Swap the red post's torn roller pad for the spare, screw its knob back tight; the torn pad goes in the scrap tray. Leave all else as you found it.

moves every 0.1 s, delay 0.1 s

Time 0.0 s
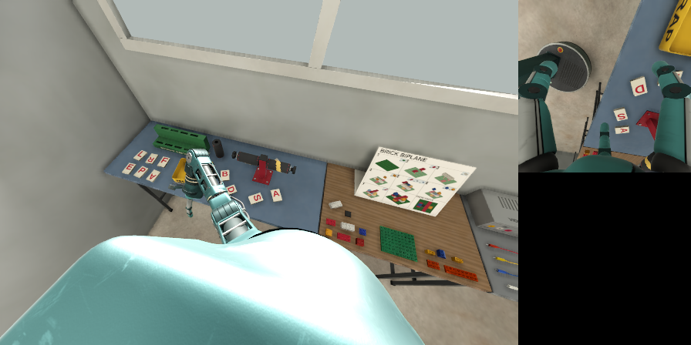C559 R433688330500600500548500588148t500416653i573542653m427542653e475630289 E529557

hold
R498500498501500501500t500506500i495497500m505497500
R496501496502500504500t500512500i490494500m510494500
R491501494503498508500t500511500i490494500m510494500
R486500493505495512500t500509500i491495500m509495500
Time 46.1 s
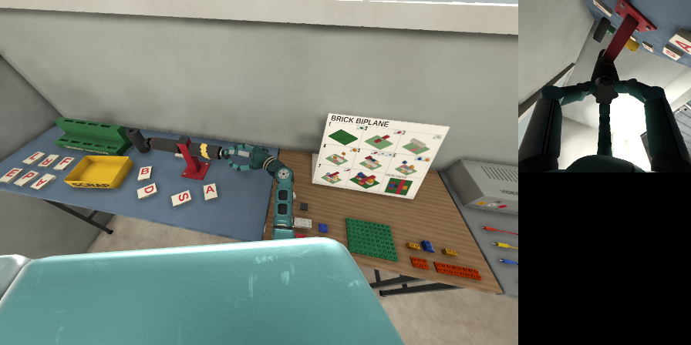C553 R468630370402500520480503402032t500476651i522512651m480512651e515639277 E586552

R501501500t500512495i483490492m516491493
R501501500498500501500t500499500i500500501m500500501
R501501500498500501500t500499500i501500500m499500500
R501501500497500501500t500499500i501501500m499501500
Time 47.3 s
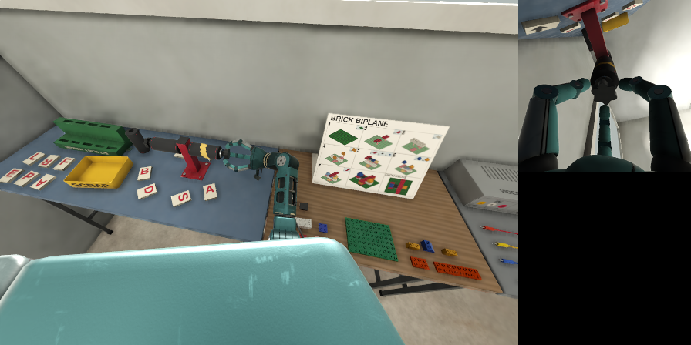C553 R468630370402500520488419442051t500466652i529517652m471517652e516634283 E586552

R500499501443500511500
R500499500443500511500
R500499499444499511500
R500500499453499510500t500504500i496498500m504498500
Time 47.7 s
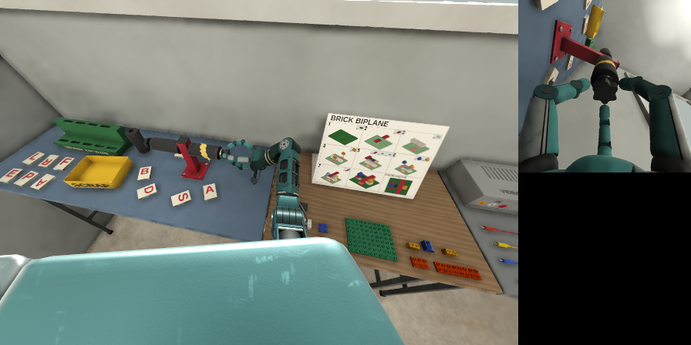C553 R468630371402500521504402520051t500466652i529517652m471517652e517622295 E586552

R500500499470499506500t500509500i491495500m509495500
R500500499486500502500t500511500i491495500m509495500
Rt500506498i491495497m509495497
R499500500509500498500t500516493i479488488m521488489
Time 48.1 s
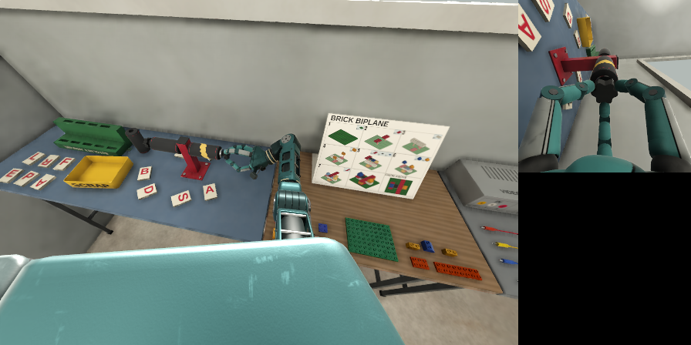C553 R468630370402501520511417555035t500474652i523513653m478513652e519612303 E586552

R500500500531499494500t500525487i468481478m531482479
R501500500548500491500t500527486i467481477m532482478
R502500500556500489500t500527485i467481476m532481477
R502500499559500488500t500529484i464479473m535480474
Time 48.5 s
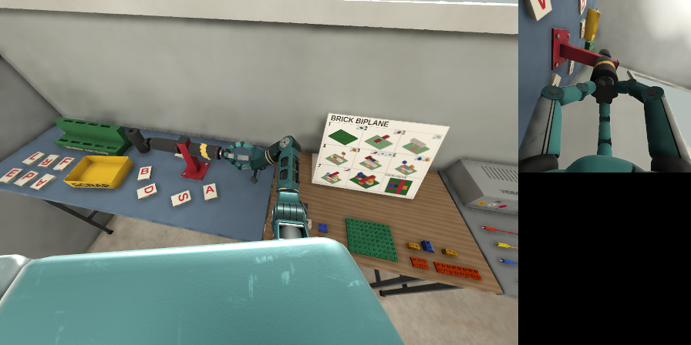C553 R468630370402500520502401511032t500476651i521512651m480512651e518619297 E586552

R502500499561500488500
R502500499561501489500t500529484
R503500499560501489500
R503500499558500489500
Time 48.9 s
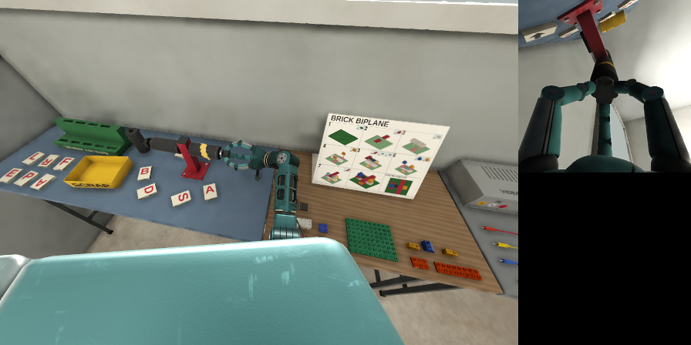C553 R468630370402500520487428432031t500476651i521512651m480512651e516632285 E586552

R503500499552500490500
R503500499546501491500
R504500499536501494500
R504500500520501497500
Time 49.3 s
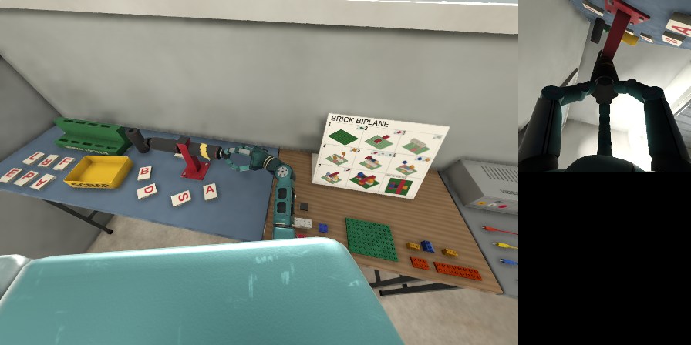C553 R468630370402500519481497402031t500476651i521512651m480512651e515639276 E586552

hold
hold
hold
R502500500498500501500t500517492i478487488m521488488
R501500500t500502499i498499499m502499499
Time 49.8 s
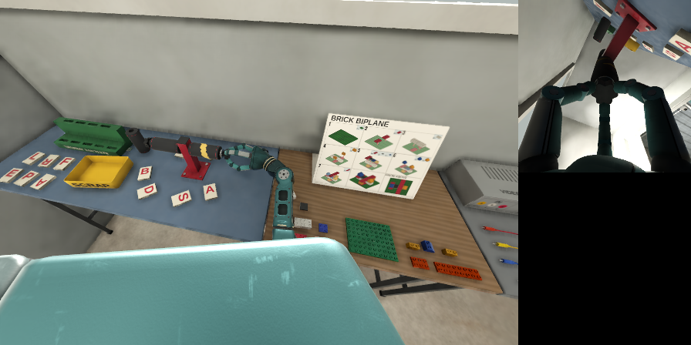C553 R468630370402500520480503402031t500476651i521512651m480512651e515639276 E586552

R501500500498500501500t500499500i501500500m499500500
Rt500499500i501501500m499501500
R500500500497500501500t500498500i501501500m499501500
R500500500493500502500t500498500i501501500m499501500
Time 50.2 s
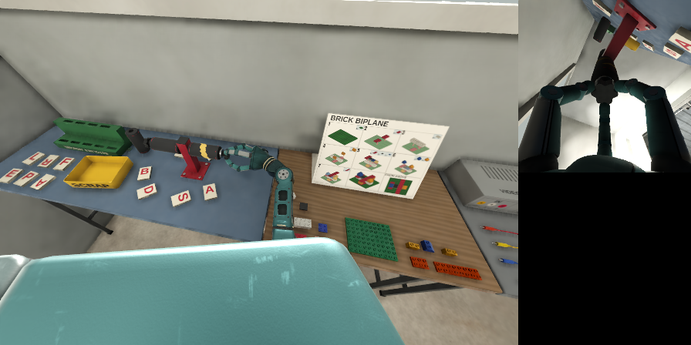C553 R468630370402500520480501402036t500474651i523513652m477513651e515639276 E586552

R500500499479499504500t500494500i506503500m494503500
R500500500464499507500m493504500
R500499501450500510500t500495501m495503501
R500499501443500511500
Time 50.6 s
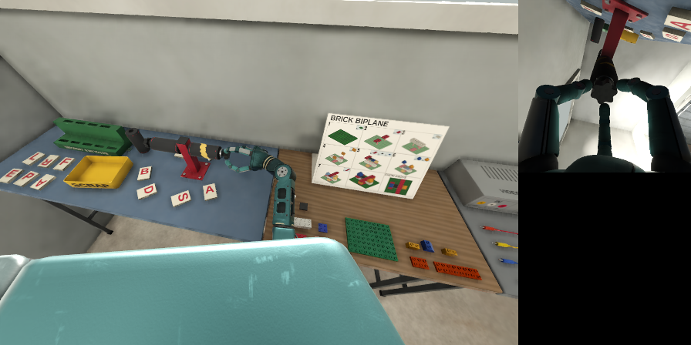C553 R468630370402500519482464408048t500468651i528516652m472516652e515637279 E586552

R501499501440500512500
R501500501439500512500
R500500500439500512500
R500499500440500511500
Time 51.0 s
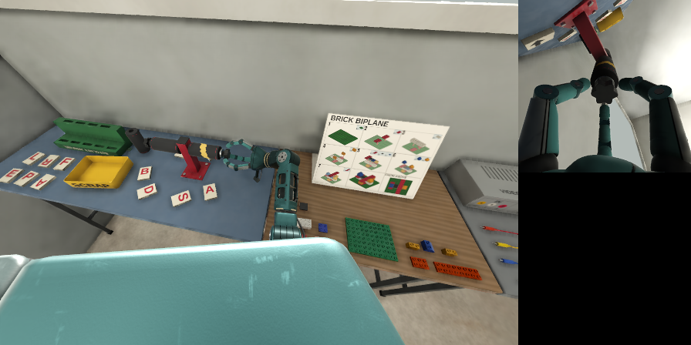C553 R468630370402499520494405468051t500466652i529517652m471517652e517627291 E586552

R500500500442499511500
R500500500448499510500t500502500i499499500m502499500
R500499499464499507500t500508500i494496500m507496500
R500499499481500503500t500506500i496497500m505497500
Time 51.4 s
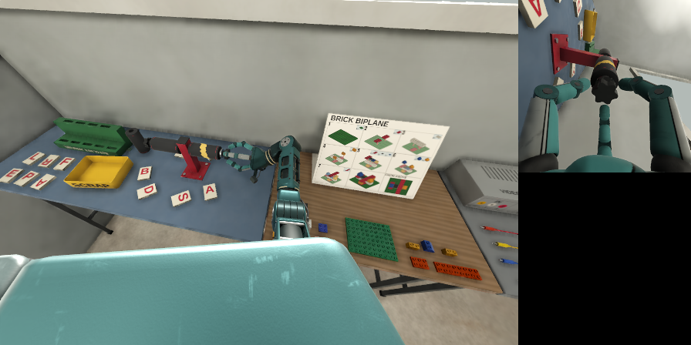C553 R468630370402500520509411544049t500467652i529517652m471516652e519614301 E586552

R500500499494500501500t500508498i489494497m511493496
R500500500503500499500t500501500i499500500m501499500
R500500500523500496500t500504501i497499501m500500501
R500501500543500491500t500509497i490494496m511494496
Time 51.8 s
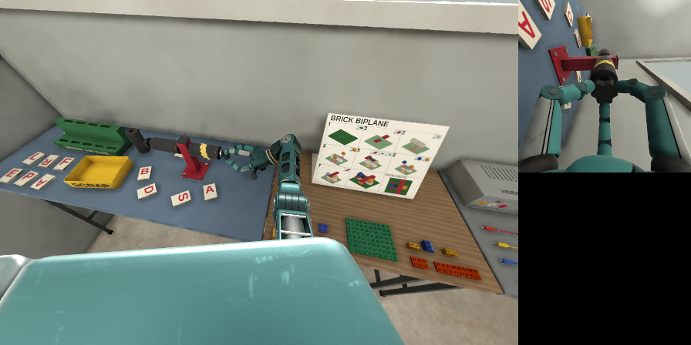C553 R468630370402500520510415551036t500473652i522513651m478513651e519613302 E586552

R500500499555500489500t500521490i474485486m526485485
R501499499558500488500t500524487i470482480m530483480
R502500499559500488500t500526486i468481478m532482478
R502500499560500488500t500528484i465480474m535480475
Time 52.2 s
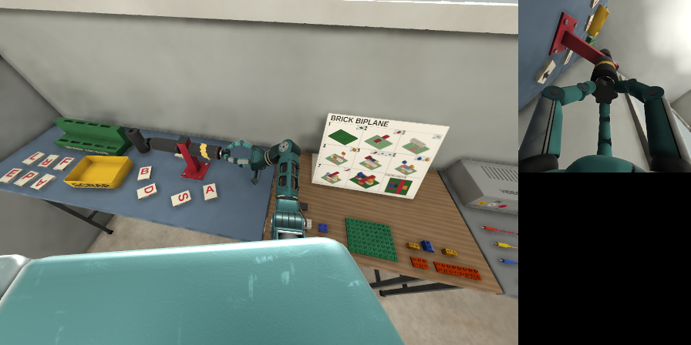C553 R468630370402500520497401484032t500476652i522512651m479512651e517626292 E586552

R503500499560500489500t500529482i464479472m536479473
R503500498558500489500t500529483
R503500499552501490500
R501500500546501492500
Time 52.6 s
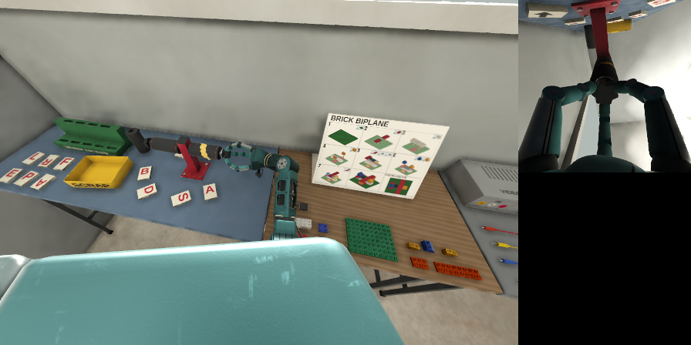C553 R468630370402500519483457411032t500476651i521512651m479512651e515637278 E586552

R500500500539500493500
R501500500524501496500
R501501500510501498500
hold
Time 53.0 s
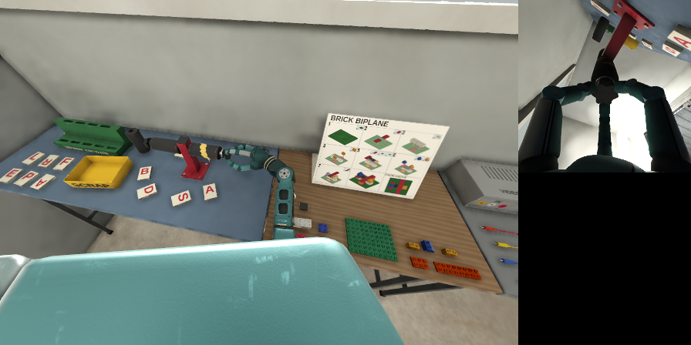C553 R469630370402500520480501402032t500476651i521512651m479512651e515639276 E586552

hold
R505500499
R509500498
R510500497499500496500
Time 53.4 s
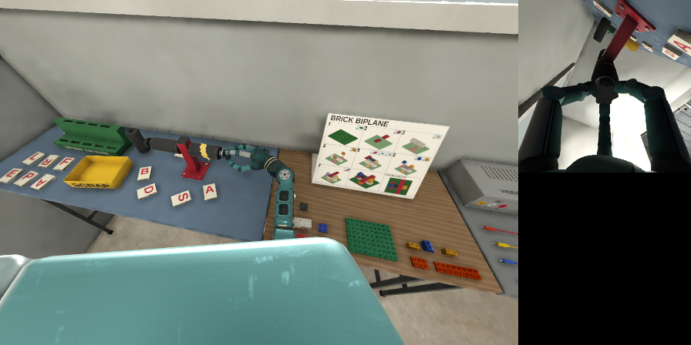C553 R469630370402500520480503402032t500476651i521512651m479512651e515639276 E586552

R507501495498500491500
R508504491498500485500
R510509488497500479500
R512513485496500474500
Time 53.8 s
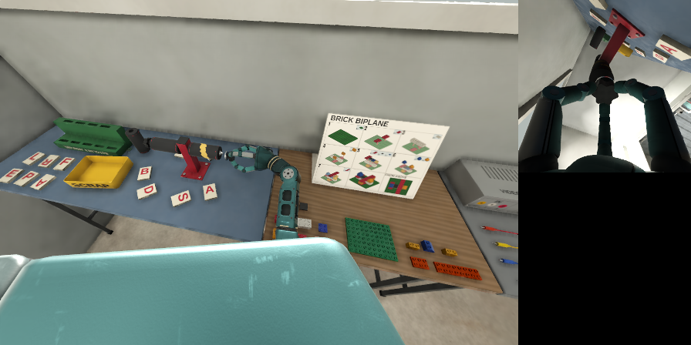C553 R473631368403512520480503402032t500476651i521512651m479512651e517639275 E586552

R513515484495500471500
R511517484494501471500i463479472m536480474
R509517485493501471500
R507517487493501470500
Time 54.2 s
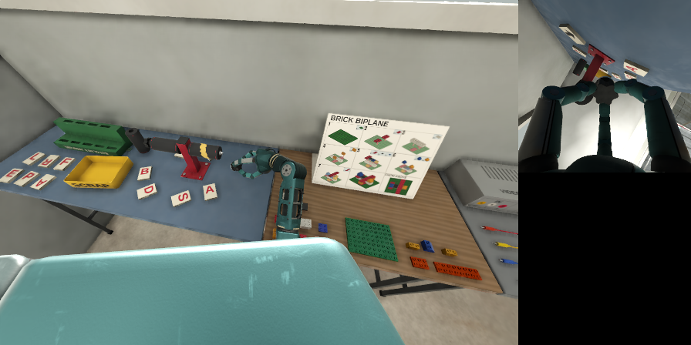C553 R478638362415549519481504402032t500476651i521512651m479512651e516640275 E586552

R505517489493500470500
R503517490493500470500
R502517490493501470500
R501516491492501470500i463479472m536481474
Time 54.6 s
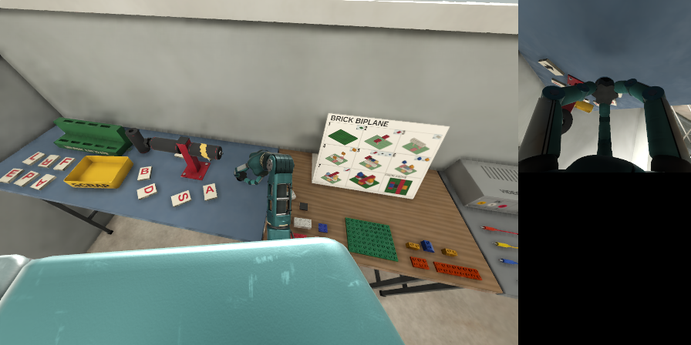C553 R482647356444582513481502402031t500476651i521512651m479512651e510638278 E586552

R500515492492501471500i463479472m536481474
R500514494493500474500i463479472m536481474
R499511496494500478500m536481474
R499508498496500483500m536481474
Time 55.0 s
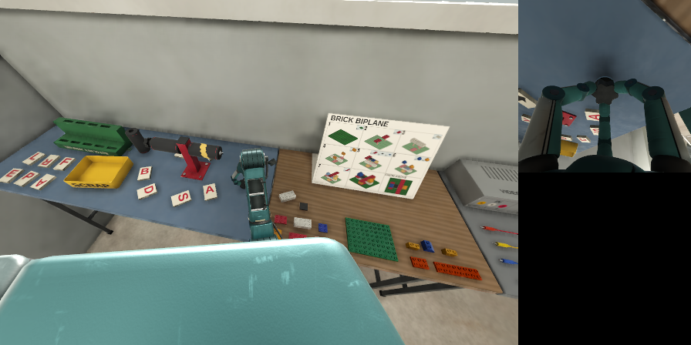C553 R483654353481598503481500402032t500476651i521512651m479512651e501635281 E586552

R499506499497500489500m536481474
R500508499m536481474
R501509500m536481474
R501506500m536481474
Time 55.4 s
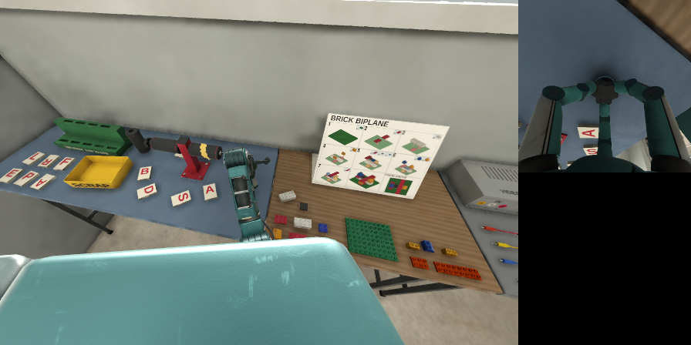C553 R483658352498600499481498402032t500476651i521512651m479512651e496634281 E586552

R500502500m536481474
Rm536481474
Rm536481474
Rt500522489i470483481m529485483
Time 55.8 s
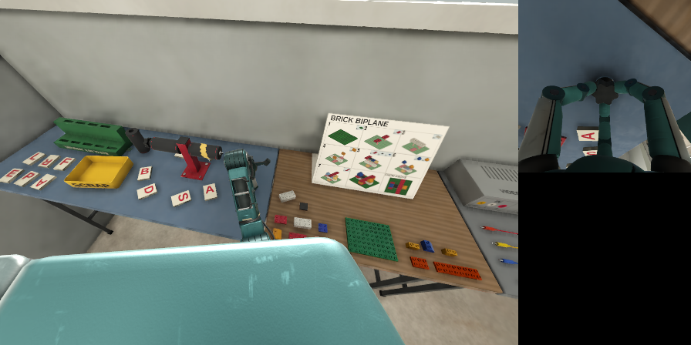C553 R483658352498600499480498402032t500476651i521512651m479512651e496634281 E586552

R500501500500500500500t500508497i489494495m511494496
R500500500t500499500i500500501m500500501
Rt500499500i501500500m499500500
Rt500499500i501501500m499501500
Rt500499499i501501499m499501499
R500500500t500494500i505503500m495503500
R500496500t500486501i511507501m488507500
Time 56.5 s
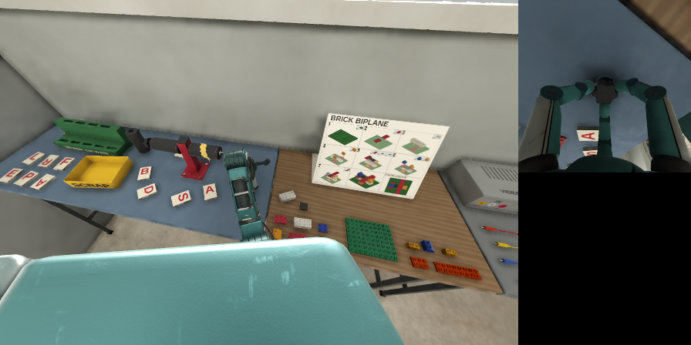C553 R483658352498600499480498402037t500473651i524514652m477513652e496634281 E586552

R500491500t500482501i515509501m484509500
R500487500t500481501i517510501m483510501
R500486500t500482500i517510500m483510500
R499485501501500500500t500486500i513508500m487508500
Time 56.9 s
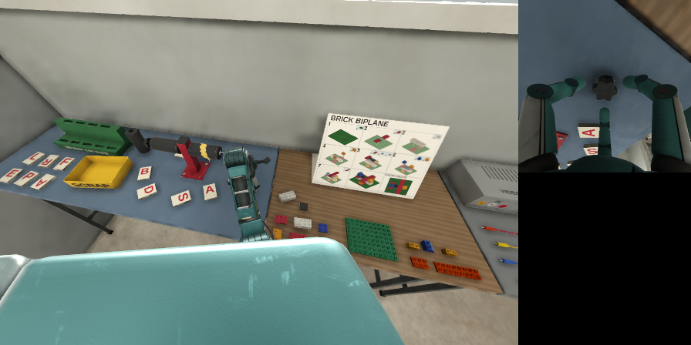C553 R483655352498600499480499402077t500453652i540523653m460523652e496633283 E586552

R498485502502500499500
R497486504
R496487505501500500500
R495488505501500500500
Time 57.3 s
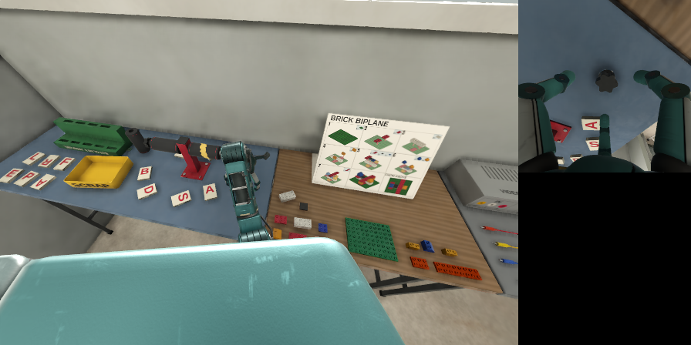C553 R483649353499600501480501402099t500442652i550529653m450529652e494631284 E586552

R495488505502500499500
R495488506
R495487507501500500500
R495488507501500500500
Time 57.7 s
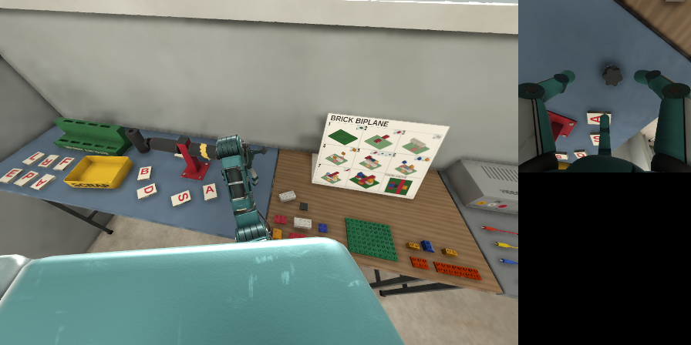C553 R481644355499600503480503402100t500442652i550529653m450529652e493628287 E586552

R495488507
R495489507502500499500
R495489507
R495489507
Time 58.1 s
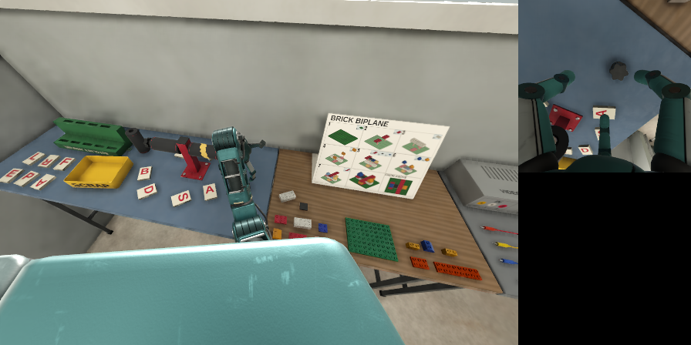C553 R478639358500600504480504402100t500442652i550529653m450529652e491625290 E586552

R494488507501500500500
R494489507
R494489508502500500500
R495489508
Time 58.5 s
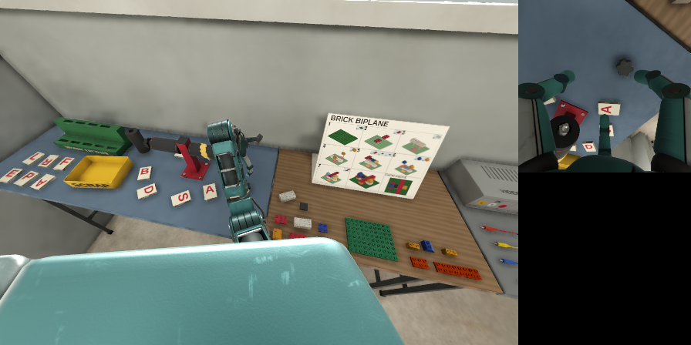C553 R476634362500600506480506402100t500442652i550529653m450529652e488620294 E586552

R494490508501500499500
R493491508501500499500
R489493507501500499500
R479496506
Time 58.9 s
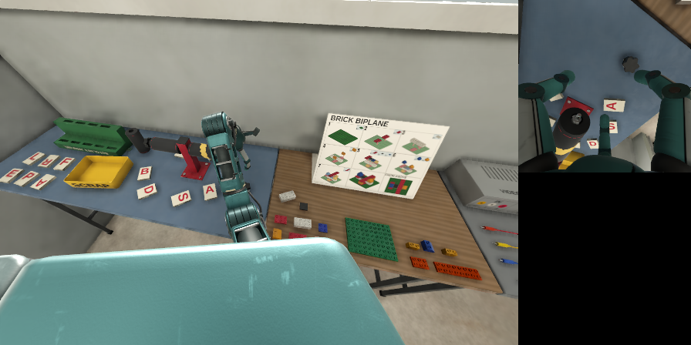C553 R474631365501600507480508402100t500442652i550529653m450529652e487617296 E586552

R469499506
R461500508
R457500509
R456499509
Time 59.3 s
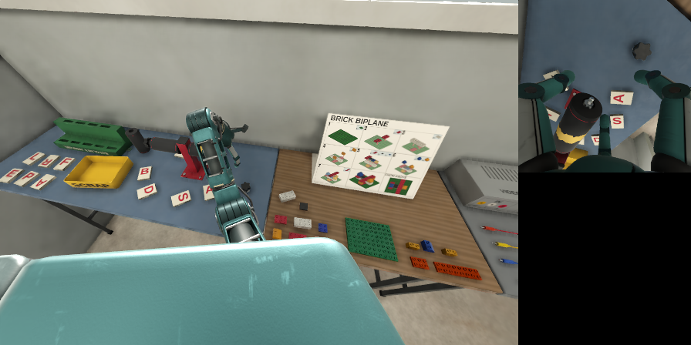C553 R460630368502600508481508402100t500442652i550529653m450529652e477609297 E586552

R460499508t500504500i498499500m503498500
R470499505t500510500i493496500m508496500
R481500503t500513500i490494500m511494500
R491500502t500512500i490494500m511494500
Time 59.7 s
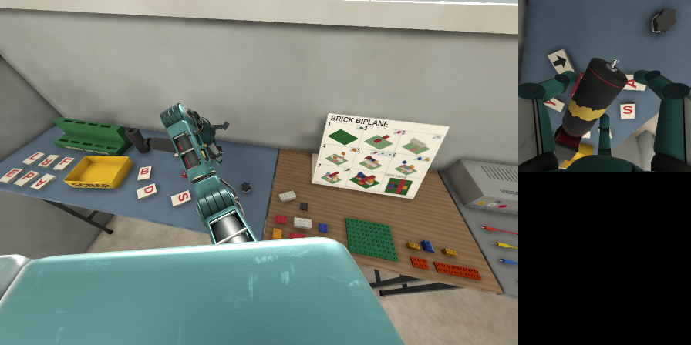C553 R446630371502600508481508402094t500446652i549528653m452528652e471602298 E586552

Rt500499500i498499500m501499500
Rt500507499i491495499m509495499
Rt500519495i477487493m523487493
Rt500533490i462478484m538478484
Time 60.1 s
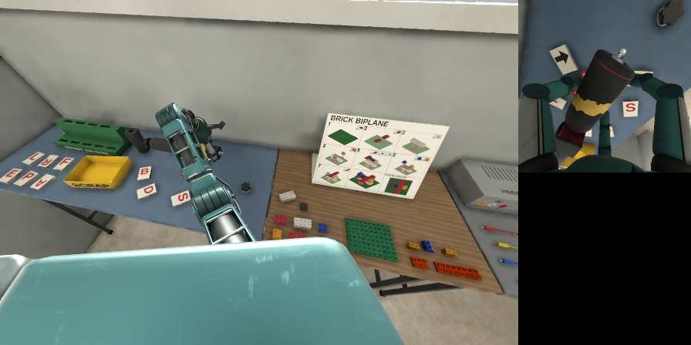C553 R444630372502600508480508402073t500453652i538522652m462522652e470601298 E586552

Rt500534488i464479482m536479482
Rt500539487i468482484m532481483
Rt500536490i478487490m523487490
R502498502t500532493i486492495m515491495
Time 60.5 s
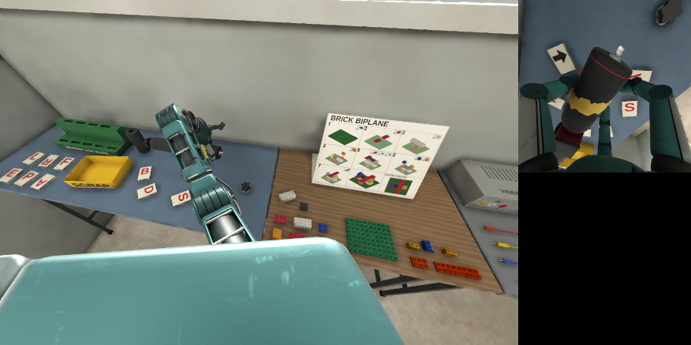C553 R444630371502600507480508402056t500450652i525515649m475515649e470601298 E586552

R507498501t500529494i490494497m511493497
R514498500501500500500t500527495i492494497m509494497
R527498497t500525496i493495498m507495498
R539498494t500523496i495496498m506495498
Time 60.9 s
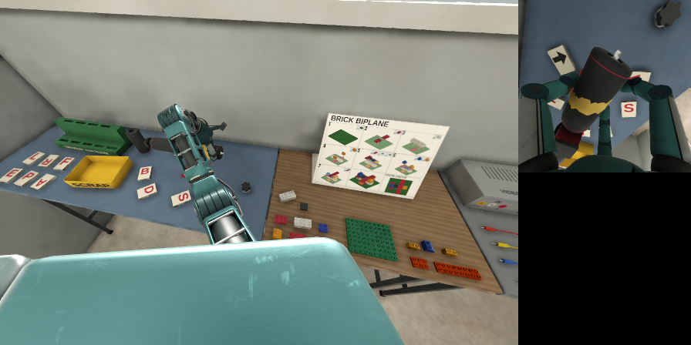C553 R446630371501600508481508402057t500450652i526515650m474515650e471603298 E586552

R547499493t500522496i496496499m505496498
R550499493m505497498
R551499492t500521497i496498499
R549499492m504497499
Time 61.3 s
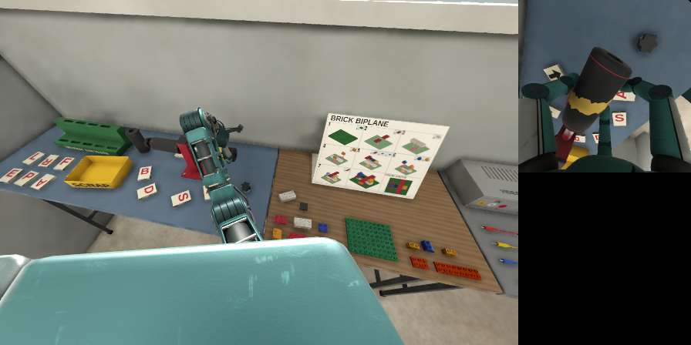C553 R462630367501600508481508402058t500450653i527515650m473515650e480612297 E586552

R540499494
R530497497
R518489502498503499500
R508478508497506497500
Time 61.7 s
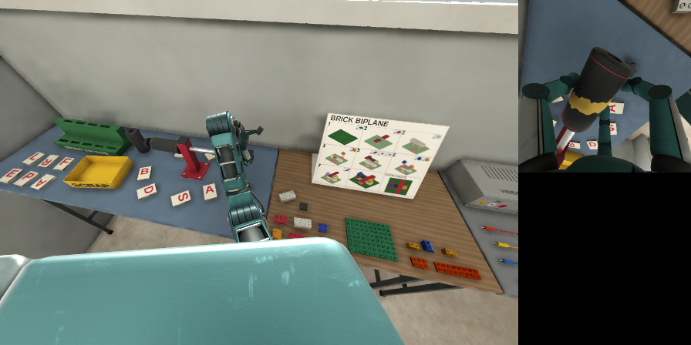C553 R479629365501600508480508402058t500450653i527515650m473515650e489617297 E586552

R500465515496507495500
R495455519494507495500
R491453520494505495500
R489458517496503496500
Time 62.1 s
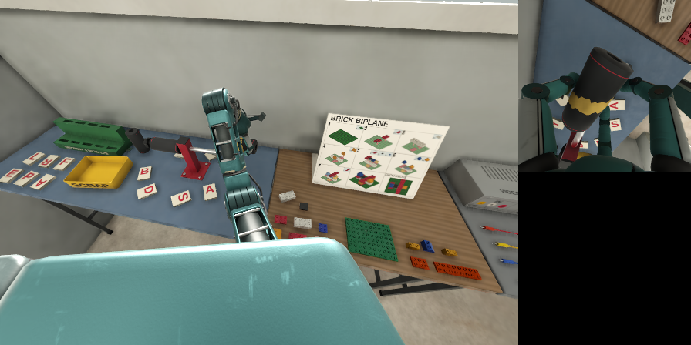C553 R480617370507600502472503404058t500450653i527515650m473515650e486603304 E586552

R491470512498501497500
R495481507
R499491503500500499500
R500496501500500500500t500520497i497498499
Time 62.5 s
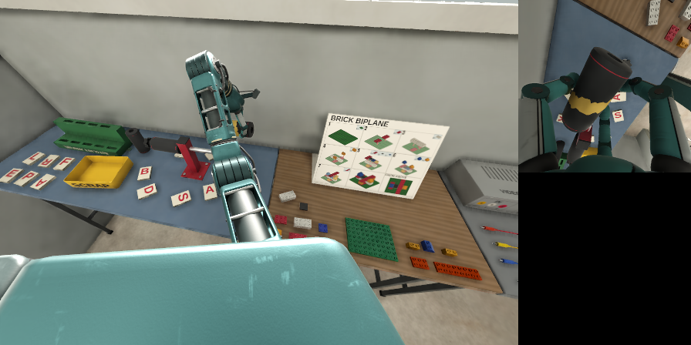C553 R477604375512599497470500405058t500450653i527515650m473515650e483585309 E586552

hold
hold
hold
hold
R501500499
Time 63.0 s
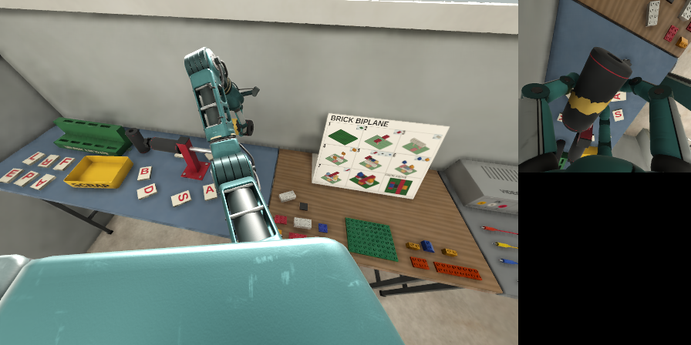C553 R476603376512599496470500405058t500450653i527515650m473515650e482584310 E586552

hold
R501499500
hold
hold
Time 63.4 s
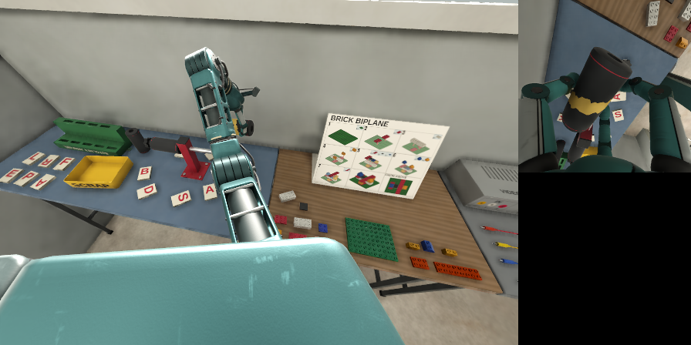C553 R477603376512599496470500405058t500450653i527515650m473515650e482584310 E586552

hold
B497500496
B486500484
B470501467
R498499499 B455502453
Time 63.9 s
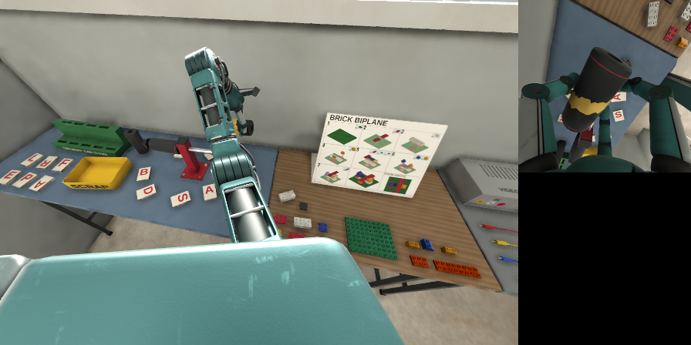C553 R476603376511599496470500405058t500450653i527515650m473515650e481584309 E586552

B445503444
R497500499 B442503440
B443503441
B450502448
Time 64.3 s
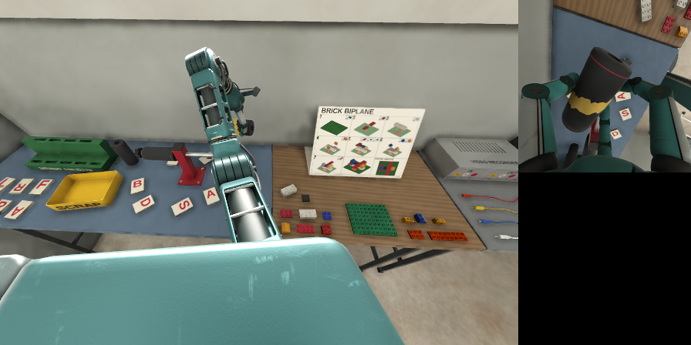C553 R477603376512599497470500405058t500450653i527515650m473515650e482584310 E586552

B462501459
R501499500 B477501475
R502499500 B490500490
R502499500 B490500499
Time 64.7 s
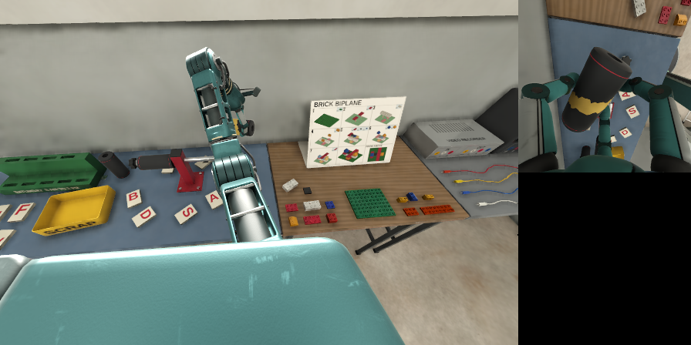C553 R477603376512599496470500405058t500450653i527515650m473515650e484584310 E586552

B481500500
B466500500
B455500500
B445500501
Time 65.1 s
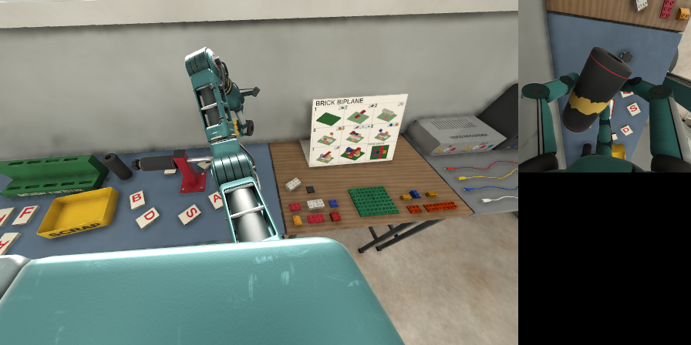C553 R476603376511599496470500405058t500450653i527515650m473515650e478584309 E586552

B438500500
B434500500
B433500500
B434500500
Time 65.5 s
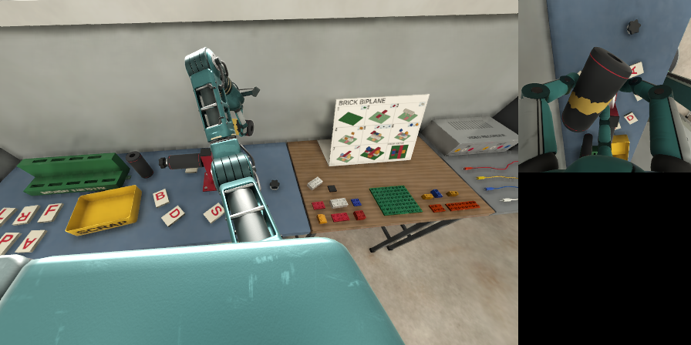C553 R477603376511599496470500405058t500450653i527515650m473515650e482584310 E586552

B438500500
B444500500
B453500500
B463500500
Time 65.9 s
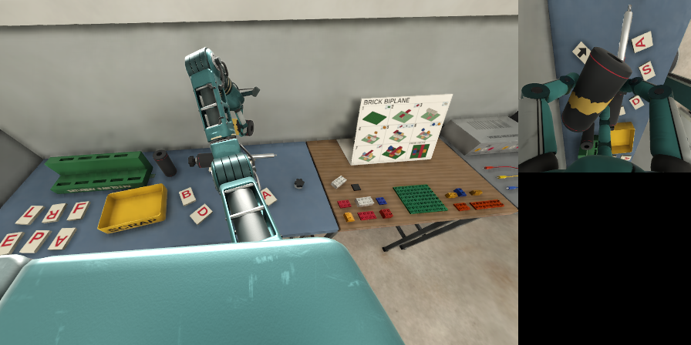C553 R477603376512599496470500405058t500450653i527515650m473515650e481584309 E586552

B475500500
B488500500
B497500505
B497500516
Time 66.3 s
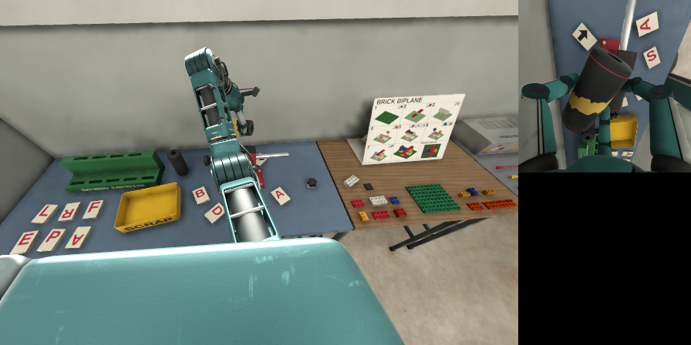C553 R477603376512599497470500405058t500450653i527515650m473515650e484584310 E586552

B494500532
R496499499 B490500546
B487499558
B484499568
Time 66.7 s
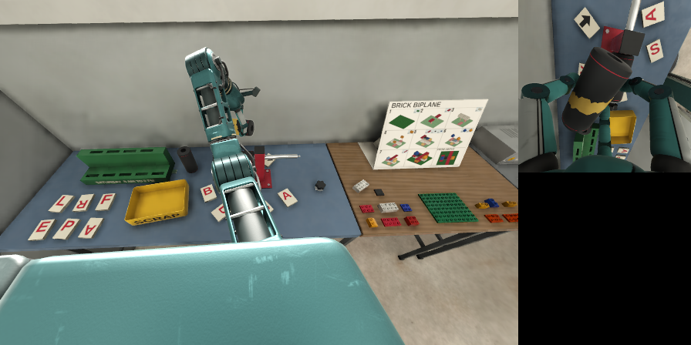C553 R476603376511599496470500405058t500450653i527515650m473515650e482584310 E586552

R499499500 B484499574
B483499577
R500499499 B483499578
B483499575
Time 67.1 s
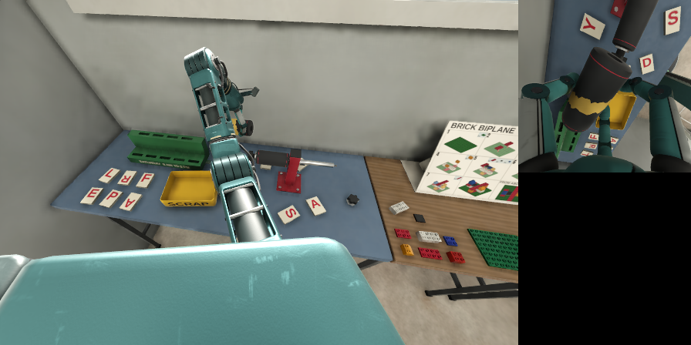C553 R476603376512599496470500405058t500450653i527515650m473515650e482584309 E586552

B485499569
B487499559
B490499548
R503499500 B493499534
